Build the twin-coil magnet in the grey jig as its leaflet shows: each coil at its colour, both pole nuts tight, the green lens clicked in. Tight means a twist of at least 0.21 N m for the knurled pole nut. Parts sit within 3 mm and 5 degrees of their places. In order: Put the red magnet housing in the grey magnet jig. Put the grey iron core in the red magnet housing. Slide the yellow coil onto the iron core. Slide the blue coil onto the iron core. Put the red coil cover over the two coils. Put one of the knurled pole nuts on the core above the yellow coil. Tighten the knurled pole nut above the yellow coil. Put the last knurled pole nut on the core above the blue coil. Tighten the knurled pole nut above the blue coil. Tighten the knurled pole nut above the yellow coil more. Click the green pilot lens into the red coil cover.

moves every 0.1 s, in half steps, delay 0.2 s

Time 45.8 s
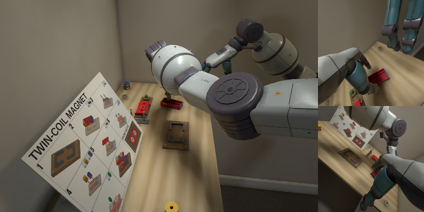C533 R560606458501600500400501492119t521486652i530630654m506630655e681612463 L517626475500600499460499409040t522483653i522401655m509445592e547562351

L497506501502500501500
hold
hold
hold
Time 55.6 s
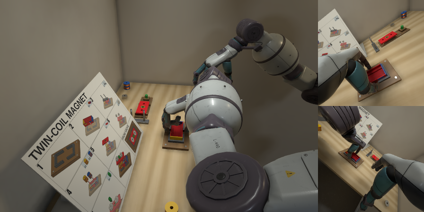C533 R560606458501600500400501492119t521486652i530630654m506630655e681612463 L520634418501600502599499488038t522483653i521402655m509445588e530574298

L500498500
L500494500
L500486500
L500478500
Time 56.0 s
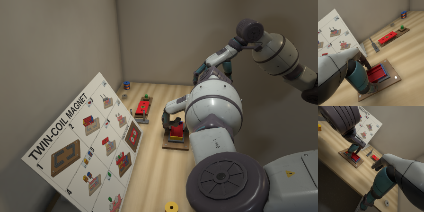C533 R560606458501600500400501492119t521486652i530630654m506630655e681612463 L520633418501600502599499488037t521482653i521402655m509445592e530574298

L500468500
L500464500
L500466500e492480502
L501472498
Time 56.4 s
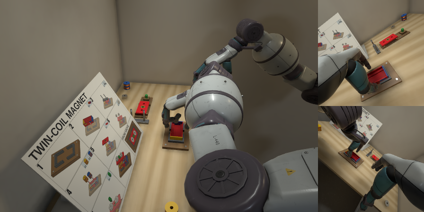C533 R560606458501600500400501492119t521486652i530630654m506630655e680612463 L520627418501600502599499488037t521482653i521402655m509445592e529572298

L500484500
hold
hold
L490496505t500504500i500497500
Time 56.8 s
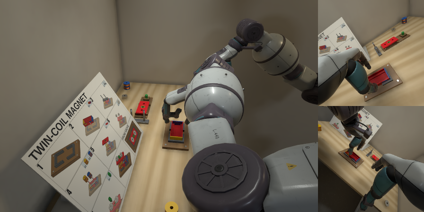C533 R560606458501600500400501492119t521486652i530630654m506630655e681612463 L520624418501600502599499488037t521482653i521402655m509445592e528570298

L477492512t500507500i500493500
L455484524t500510500i500490500
L436478536e494474529
L414472549499500502500e493462543
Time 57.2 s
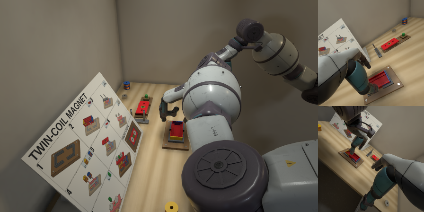C533 R560606458501600500400501492119t521486652i530630654m506630655e681612463 L515622420501600502599499488047t521488653i521396655m509445592e528568301

L400468557499500502500e496460553
L395470558499500502500e501462561
L399474556499500502500e504466563
L414484549e509474559
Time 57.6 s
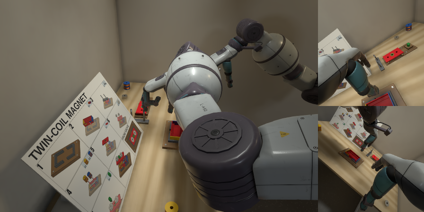C533 R560606458501600500400501492119t521486652i530630654m506630655e680612463 L495616431502600500599498488053t522492653i521392655m509445592e527560312

L430496539500500504500e511482551
L454510526
L476522513
L491522504
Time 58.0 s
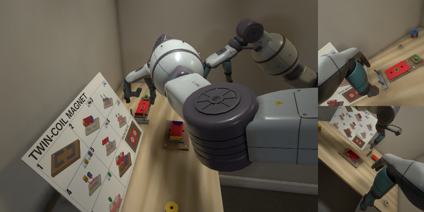C533 R560606458501600500400501492119t521486652i530630654m506630655e681612463 L480615440501600499599499488053t522492653i521392655m509445592e529556323

L497514501
hold
hold
hold
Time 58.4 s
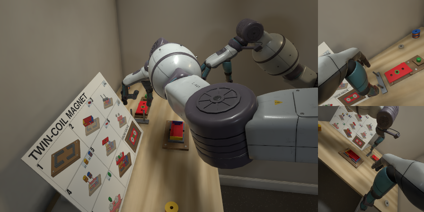C533 R560606458501600500400501492119t521486652i530630654m506630655e681612463 L478618440500600499599500488053t522492653i521392655m509445592e530557324

L502512501
L502522501
L500532500
L500532500
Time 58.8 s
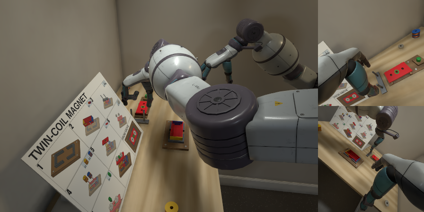C533 R560606458501600500400501492119t521486652i530630654m506630655e681612463 L479620441500600499599500488053t522492653i521392655m509445592e531559324

L500532500
L502528501
L500522500e502504501
L500516500t500496500i500501500
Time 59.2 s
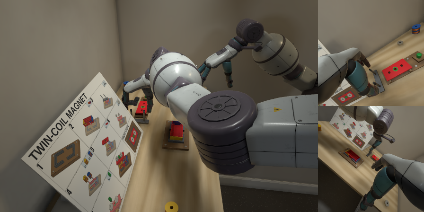C533 R560606458501600500400501492119t521486652i530630654m506630655e681612463 L479627441500600499599500488053t522492653i521392655m509445592e532562325

L498508499t500497500i500499500
L500504500t500493500i500505500m500500499
L500502500t500499500i500501500m500500501
Lt500499500
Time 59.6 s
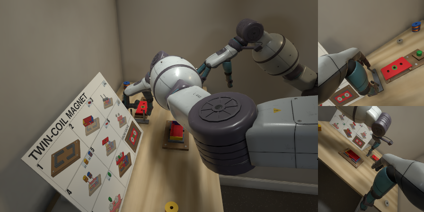C533 R560606458501600500400501492119t521486652i530630654m506630655e681612463 L479629441500600499599500488049t521489653i521393655m509445592e532562325

Lt500501500i500501500
hold
Lt500498500i500501500
Lt500495500i500503500
Lt500495500i500507500
Lt500495500i500510500
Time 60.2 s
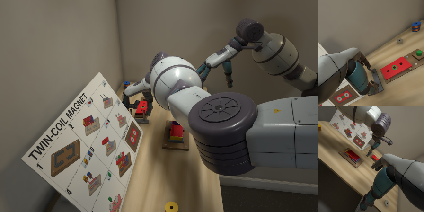C533 R560606458501600500400501492119t521486652i530630654m506630655e681612463 L479629441500600499599500488046t522487653i521395655m509445593e532563325

Lt500496500i500505500
Lt499500500i500501500
Lt500492499i501508499m500500498
Lt501484498i502516498m500501496
Lt502478497i503521497
Lm500500496
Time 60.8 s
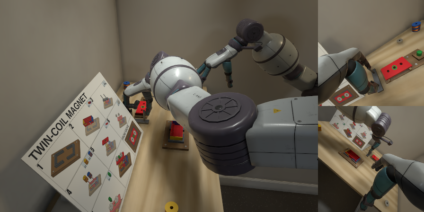C533 R560606458501600500400501492119t521486652i530630654m506630655e681612463 L479629441500600499599500488038t521482653i521402655m509445592e532563325

Lt501478497i502522497m500500496
Lm500500496
Lm500500496
L500498500
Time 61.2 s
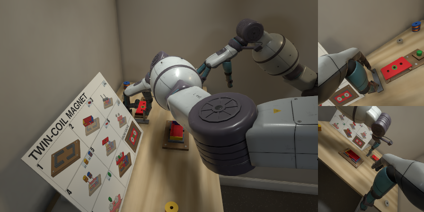C533 R560606458501600500400501492119t521486652i530630654m506630655e681612463 L479629441500600499599500488036t521481653i521403655m509446587e532563325

L500488500m500500496
L503476499500502500500
L514456492500516500500t502479497i503520497m500500496
L529444483500532500500
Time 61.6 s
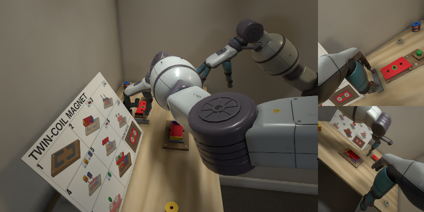C533 R560606458501600500400501492119t521486652i530630654m506630655e680612463 L479628441500600499599500488036t521482653i521403655m509446582e532562324

L548446471500552500500t502480497i503519497m500499498e466478414
L564458464499568497500t501480497m500498499e466480398
L570470458499576497500t501479497i502520497e473484395
L571480459499578497500i502521497e478488400
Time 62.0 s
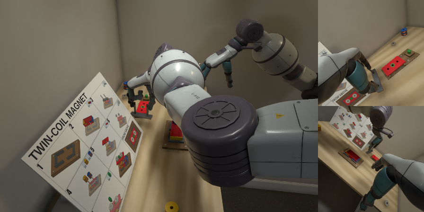C533 R560606458501600500400501492119t521486652i530630654m506630655e681612463 L486618437499600499592501461037t522482653i522403655m509445579e525558308

L572486462500578496500e484486411
L572492462500580496500e488488423
L572492462500580496500e492486432
L570498461500578496500t501480497i503519497e495488446
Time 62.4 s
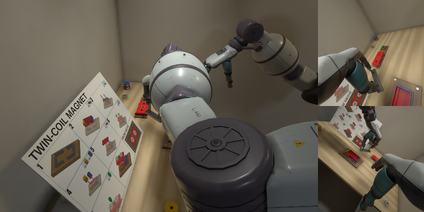C533 R560606458501600500400501492119t521486652i530630654m506630655e681612463 L502614428499600499557500418037t522482653i521403655m509444579e522555290

L567504463500570496500e499494460
L556508469500562496500e502500473
L541514478500544496500e504508486
L524520487500528496500t501479497i502521497e503514495
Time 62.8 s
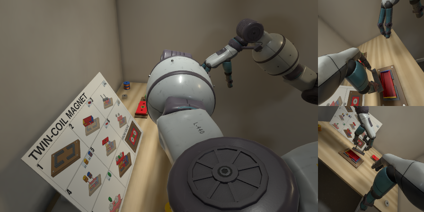C533 R560606458501600500400501492119t521486652i530630654m506630655e681612463 L516614420498600499506499400037t522482653i522403655m509444579e521553281

L510520495
L503514499499504497500
hold
hold
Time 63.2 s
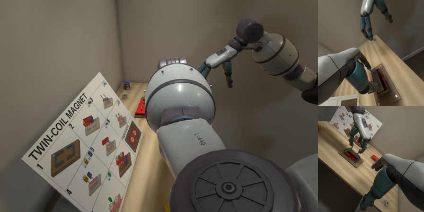C533 R560606458501600500400501492119t521486652i530630654m506630655e680612463 L520618418500600500489500401037t522482653i522403655m509444579e522556280

Lt501480497i502519497
hold
L500500500
L500504500
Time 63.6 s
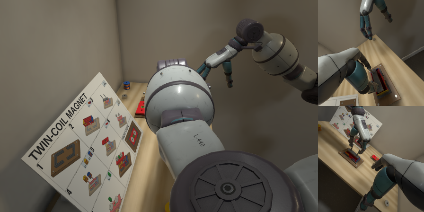C533 R560606458501600500400501492119t521486652i530630654m506630655e681612463 L520618418500600499488500401037t522482653i521403655m509444579e522556280

L502506501502502501500
L502506501
L500504500
L500504500
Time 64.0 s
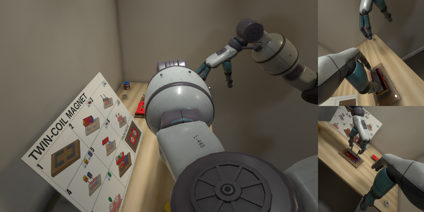C533 R560606458501600500400501492119t521486652i530630654m506630655e681612463 L521619418500600500487500401037t522482653i521403655m509444579e522557280

L500504500
L500504500t501481497i503518497
L500504500
L500506500
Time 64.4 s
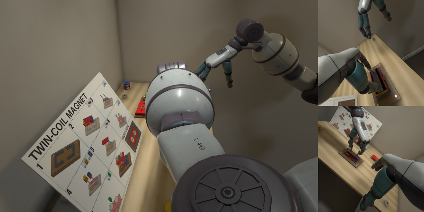C533 R560606458501600500400501492119t521486652i530630654m506630655e681612463 L520621418500600500487500401037t522482653i521403655m509444579e522557280

L500506500t501479497i502520497
Lt501478497i502521497
L500500500
hold
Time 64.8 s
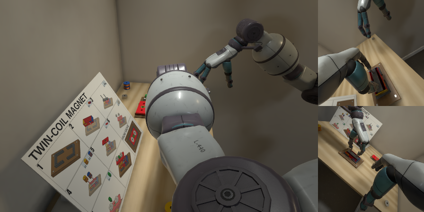C533 R560606458501600500400501492119t521486652i530630654m506630655e681612463 L521622418500600500487500401037t522481653i522403655m509444579e523558280

Lt501479497
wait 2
L500500500
L500502500t501480497i502520497
L500504500
L500504500
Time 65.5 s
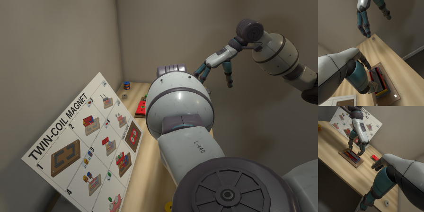C533 R560606458501600500400501492119t521486652i530630654m506630655e681612463 L520623418500600500487500401037t522481653i521403655m509444579e523558280

L500504500t501481497
L500504500i503519497
L501504498
L501506498
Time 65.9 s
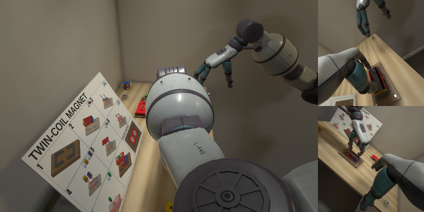C533 R560606458501600500400501492119t521486652i530630654m506630655e681612463 L520624418500600500487500401037t522481653i521403655m509444579e523559280

L500506500
L500504500t501479497i502520497
hold
hold
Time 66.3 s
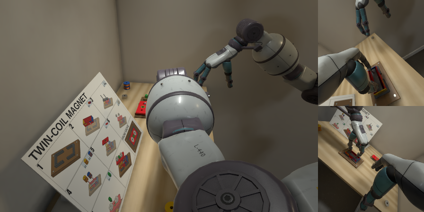C533 R560606458501600500400501492119t521486652i530630654m506630655e681612463 L520625418500600500487500401037t522481653i522403655m509444579e523560280

hold
L500500500t500490499i501510499
Lt499500500i501500500
Lt500501500i500499500
hold
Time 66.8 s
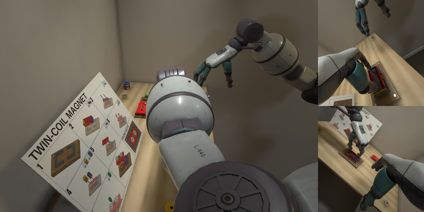C533 R560606458501600500400501492119t521486652i530630654m506630655e681612463 L520625418500600500487500401039t521483653i522402655m509444579e523560280

Lt501500500i499500500
Lt500501500i500499500
Lt500505500i500495500m500500501
Lt500508500i501492500m500501506
Lt500506500i500494500m500500507
Lt500503500i500498500m500500507
Lm500500507
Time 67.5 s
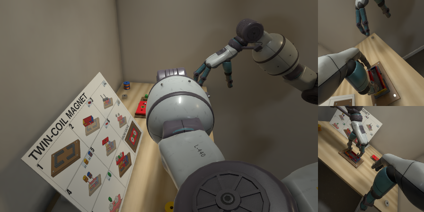C533 R560606458501600500400501492119t521486652i530630654m506630655e681612463 L520625418500600500487500401049t522489653i522395655m509445582e523560280

Lm500501506
L500498500t500499500m500501505
L500496500
L500488500498502499500
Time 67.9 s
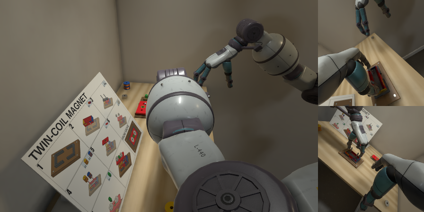C533 R560606458501600500400501492119t521486652i530630654m506630655e681612463 L520625418500600500487500401050t521491653i521394655m509445591e523560280

L500478500
L500466500500500500500
L500458500e492474498
L500456500
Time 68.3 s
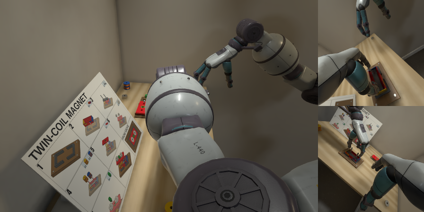C533 R560606458501600500400501492119t521486652i530630654m506630655e681612463 L521622418500600500487500401050t521490653i521394655m509445593e523558280

L500462500
L500476500
L500488500
L500498500
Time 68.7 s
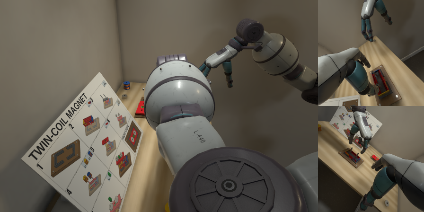C533 R560606458501600500400501492119t521486652i530630654m506630655e681612463 L521614418500600500487500401050t521490653i521394655m509445593e521553280

hold
hold
L499500486t500497500i500503500
L497500466t500493500i500506500
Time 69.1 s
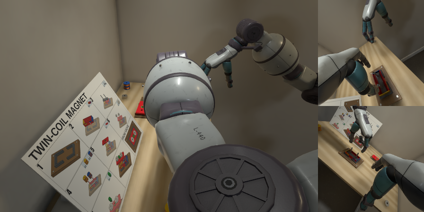C533 R560606458501600500400501492119t521486652i530630654m506630655e681612463 L520613418500600500487500401050t521490653i521394655m509445593e521553280

L492502437t500490500i500509500
L489504409500498500500t500496500i500505500e507494415
L486504384t500496500i500505500m500500499e513490389
L485504370500496500500t500501500i500501500m499500500e523490376
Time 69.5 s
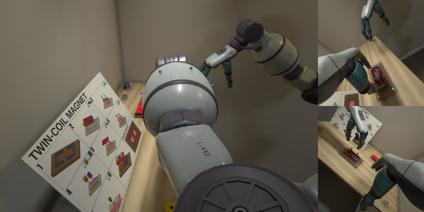C533 R560606458501600500400501492119t521486652i530630654m506630655e681612463 L519613406500600500488500401037t522482653i521402655m509445593e522553268

L486508361498496499500t500497500i500504500e532494370
L486508361498496499500t500496500m500500501e540492372
L485510362499496497500t500493499i501508499m500500499e548490375
L483510361499494497500t500500499i500502500m500500501e554486380
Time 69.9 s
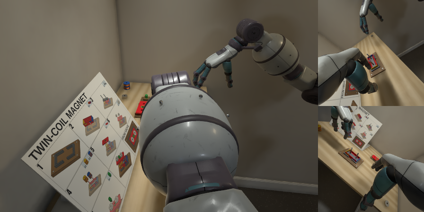C533 R560606458501600500400501492119t521486652i530630654m506630655e681612463 L516615378499600500490500400034t521480653i522405655m508446592e529552241

L482516363498494499500t500499500i500502500e559486386
L485520370498494499500t500501500i500498500m500500501e560488396
L488522385498494499500i500499500e557490413
L490530405e549494434
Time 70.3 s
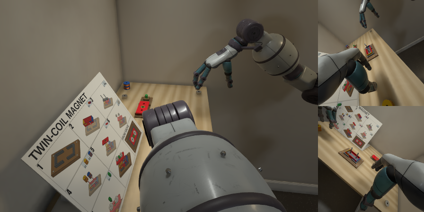C533 R560606458500600500400500492119t521486652i530630654m506630655e681612463 L513617349499600500495500400030t521477653i522408655m508446593e541549216

L492530439498498499500
L495532466498498499500
L498526487
L498514496
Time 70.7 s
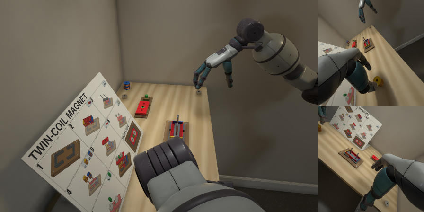C533 R560606457501600500400501492119t521486652i530630654m506630655e681612463 L512624334500600500497500400030t522477653i522407655m508446593e549549206

L500506500
hold
hold
hold
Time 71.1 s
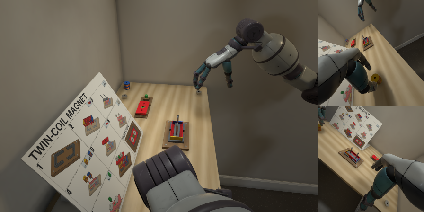C533 R560606458501600500400501492119t521486652i530630654m506630655e681612463 L512626334500600499497500400030t522477653i522407655m508446593e550549206

L498508499
L498518499
L498526499
L498528499
L500528500
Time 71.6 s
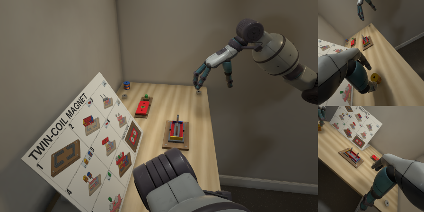C533 R560606458501600500400501492119t521486652i530630654m506630655e681612463 L511628334500600499497499400030t522477653i522407655m508446593e550551206

L502524501
L500518500
L500512500t500499500i500502500
L500508500i500501500
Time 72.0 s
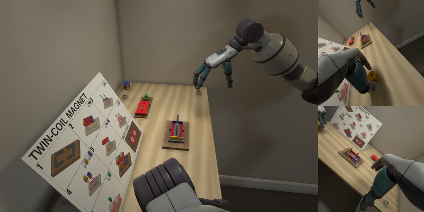C533 R560606458501600500400501492119t521486652i530630654m506630655e681612463 L511633334500600499497499400030t522477653i522407655m508446593e550553207

Lt500494500i500506499m500500498
L500502500t500500501i500501500m500500499
Lt500499500i500502500m500500501
Lt500492499i501508499m500500499
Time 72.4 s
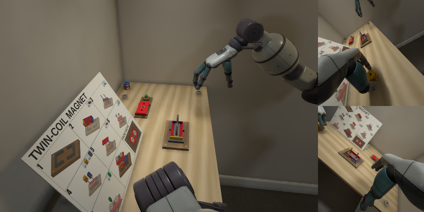C533 R560606458501600500400501492119t521486652i530630654m506630655e681612463 L511635334500600499497499400026t522474653i522410654m508446592e550553207

Lt500499500i499500500m500500501
Li500499500
Lt500500501i500500501
Lt500496500i500503500
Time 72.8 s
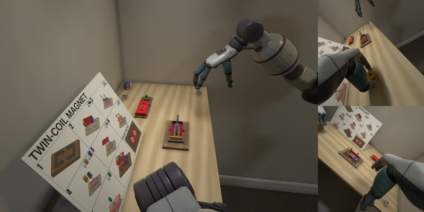C533 R560606458501600500400501492119t521486652i530630654m506630655e681612463 L511635334500600499497499400023t521472653i522412654m508446593e550553207

Lt500495500i500504500
Lt500494500i501505500
hold
Lt500499500i500501500
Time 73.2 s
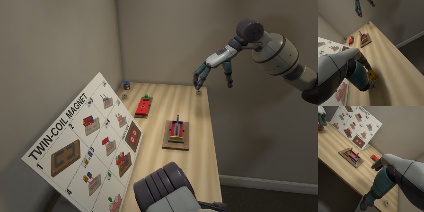C533 R560606458501600500400501492119t521486652i530630654m506630655e681612463 L511635334500600499497499400017t522469653i523415655m508446593e550553207

Lt500495499i500505499m500500498
Lt501489497i501510497m500501496
Lt501486496i502513496
Lm500500496
Lt501486497i502514497m500500496
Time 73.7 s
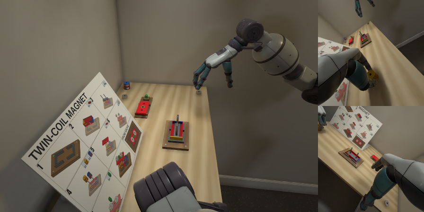C533 R560606458501600500400501492119t521486652i530630654m506630655e681612463 L511635334500600499497499400015t522467653i523417654m509447590e550553207

Lm500500496
Lm500500496
hold
L500498500m500500496
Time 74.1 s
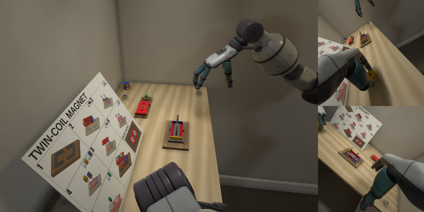C533 R560606458501600500400501492119t521486652i530630654m506630655e681612463 L511635334500600499497499400014t521467653i523417655m509446585e550553207

L500490500
L499474502m500499497
L500448512500496500500e491476499
L502426527500492500500e485470505
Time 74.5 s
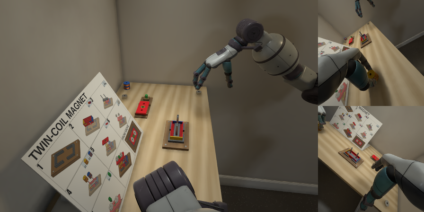C533 R560606458501600500400501492119t521486652i530630654m506630655e681612463 L511633334500600499497499400015t521467653i523417655m509446581e550553207

L508420556500482500500m500499498e474478524
L509424585500472500500e461486544
L513440606500466500500e449496565
L512452615500464500500
